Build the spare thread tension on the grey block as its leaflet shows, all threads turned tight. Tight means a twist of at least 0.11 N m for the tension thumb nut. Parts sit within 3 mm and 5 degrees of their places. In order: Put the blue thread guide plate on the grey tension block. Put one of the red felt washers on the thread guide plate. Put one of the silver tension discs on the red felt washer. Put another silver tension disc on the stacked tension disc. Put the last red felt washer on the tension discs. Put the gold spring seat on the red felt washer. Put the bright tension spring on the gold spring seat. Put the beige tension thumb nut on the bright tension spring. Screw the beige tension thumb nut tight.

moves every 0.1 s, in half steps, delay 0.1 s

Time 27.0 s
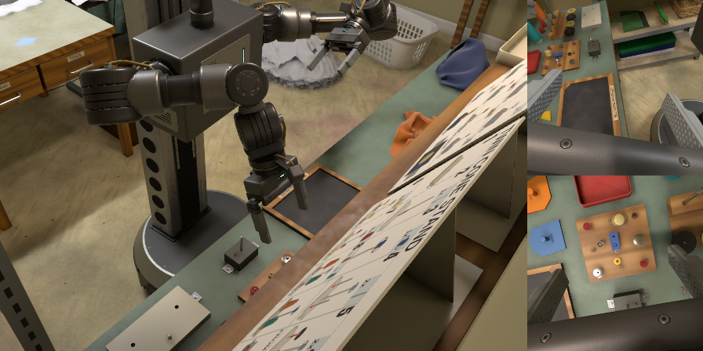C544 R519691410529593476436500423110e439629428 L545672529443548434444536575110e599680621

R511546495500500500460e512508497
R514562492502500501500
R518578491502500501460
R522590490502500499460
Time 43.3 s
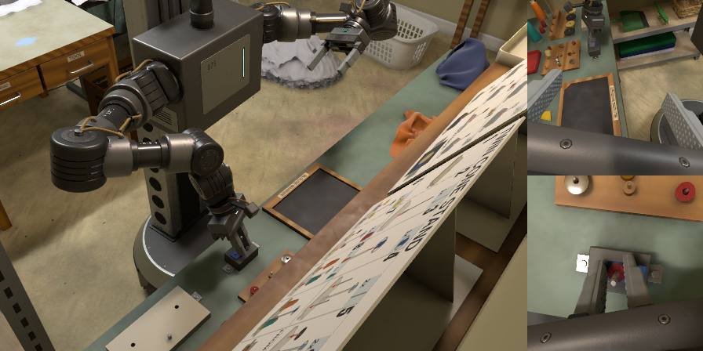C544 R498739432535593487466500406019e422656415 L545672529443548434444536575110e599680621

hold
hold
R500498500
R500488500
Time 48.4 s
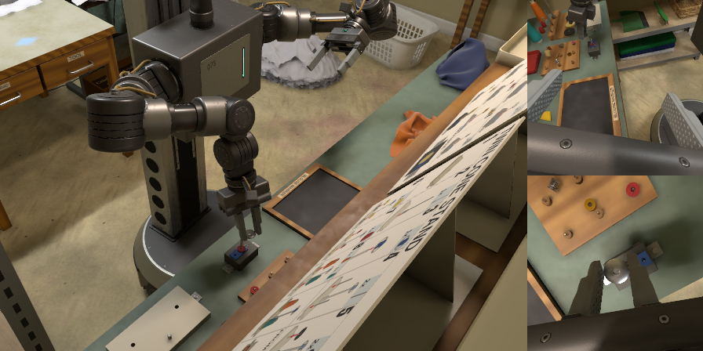C544 R500725431517595472413501450027e439638422 L545672529443548434444536575110e599680621

R480510503501506502500e495488505
R488510501500504500500e499494502
hold
hold
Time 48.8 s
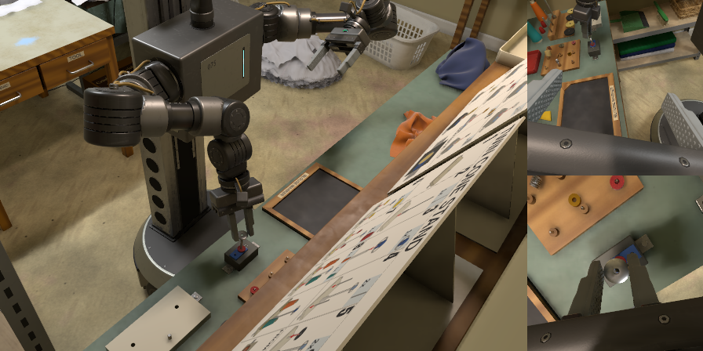C544 R497727431515595472412500453027e439637423 L545672529443548434444536575110e599680621

hold
R498502501
R498504501
R498508501
R500510500
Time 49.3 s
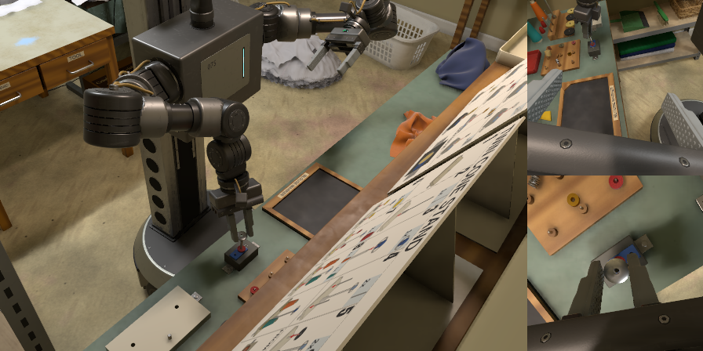C544 R497727431515595472412500453027e439637423 L545672529443548434444536575110e599680621

R500518500
R500528500
R500538500
R500540500
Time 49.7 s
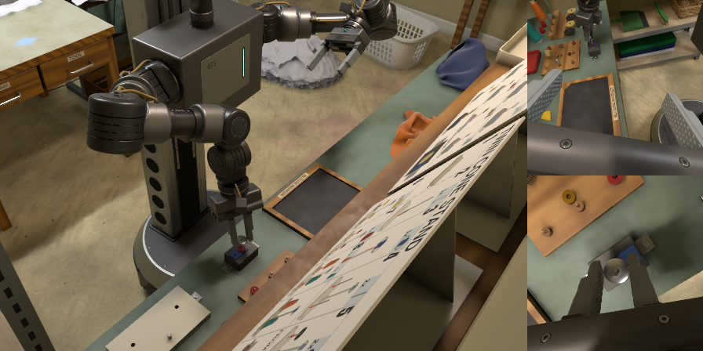C544 R497733431515595472412500453027e441641421 L545672529443548434444536575110e599680621

R501532502
R499520502
R498510501
hold
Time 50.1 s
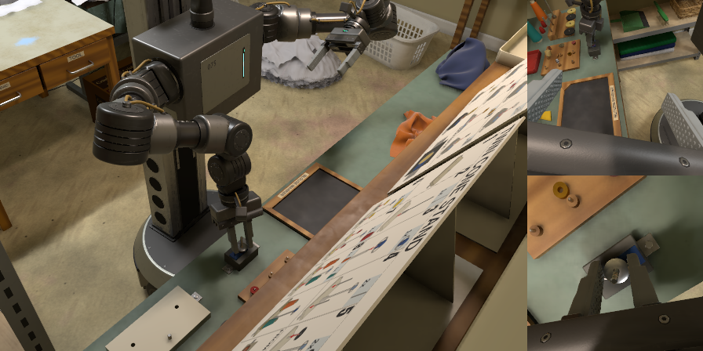C544 R497738431515595472412500453027e443644420 L545672529443548434444536575110e599680621

R500500500
hold
hold
R500498500500500500511
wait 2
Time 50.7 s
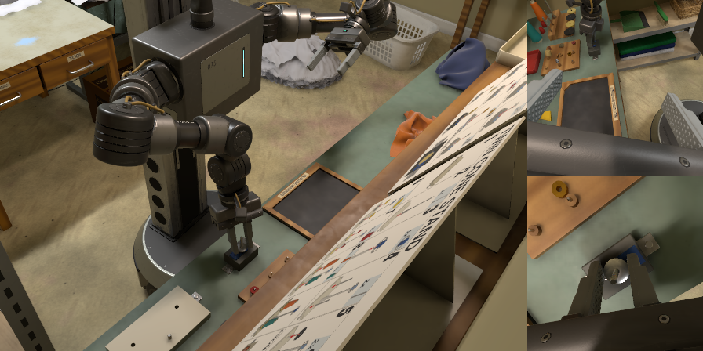C544 R497738431515595472412500453028e443644420 L545672529443548434444536575110e599680621

hold
R500494500
R500480500
R500462500500498500500
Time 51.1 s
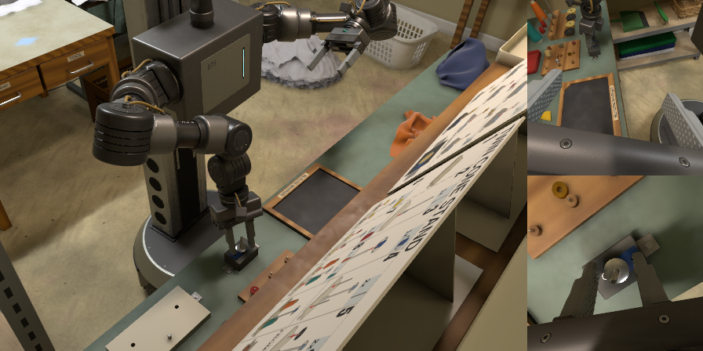C544 R497737431515595472412500453038e442643420 L545672529443548434444536575110e599680621

R500440500498496501500e477462516
R510438483498494501500e475466515
R526456456498492501500e478486504
R540482432500490500500e490510492
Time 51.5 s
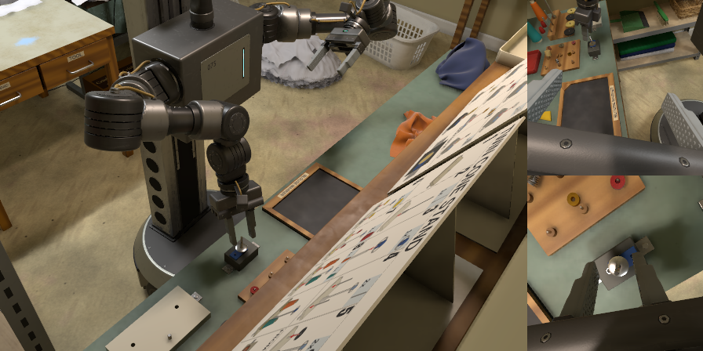C544 R498726429516594471413500450038e437638422 L545672529443548434444536575110e599680621

R548500417499490498500e501520489
R553508410498492499500
R553512410498492499500
R550512414498490499500
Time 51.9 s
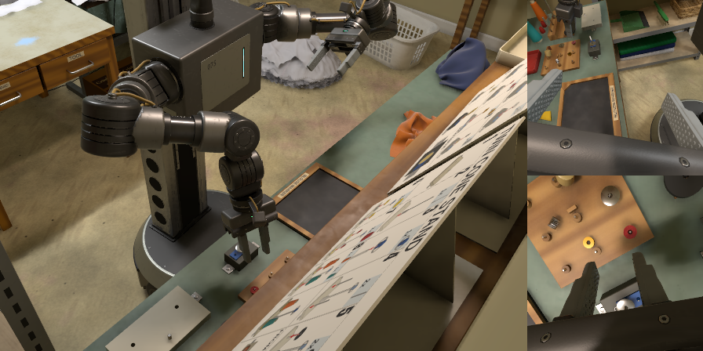C544 R508726411518594472417500445038e439642420 L545672529443548434444536575110e599680621

R546516422497490497500
R536528439497492497500e522540488
R524542458498494499500e516552483
R513546478498496499500e508552483
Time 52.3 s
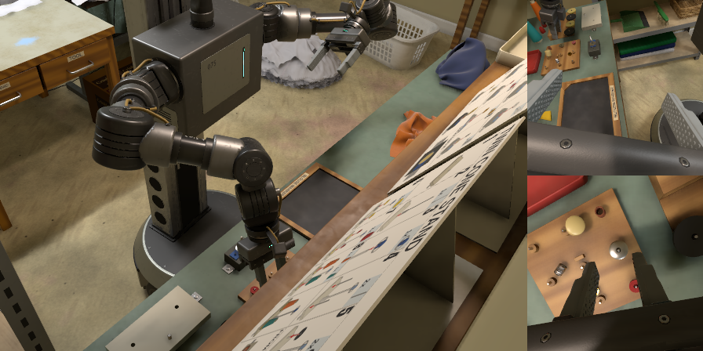C544 R516730397521594473420500439038e444650418 L545672529443548434444536575110e599680621

R506540490e503536489
R502526499e500520494
hold
hold
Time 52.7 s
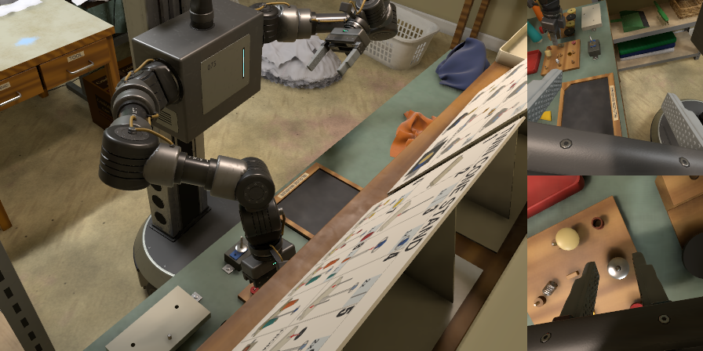C544 R518737395522594472421500438038e444655416 L545672529443548434444536575110e599680621

hold
hold
R498512499
R498522499
R498526499
